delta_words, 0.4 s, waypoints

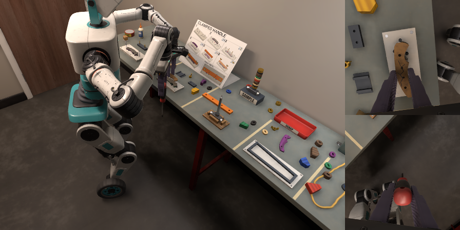R -15 639 814, 0 100 0, -22 0 -98, 33. L 26 816 1207, 0 100 0, -77 0 -64, 25. Base. Camera 889, 3 70 72, 100 -5 0

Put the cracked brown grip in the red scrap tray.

R up 1 close 33 L up 29 tipaway 0 close 6 B500500500
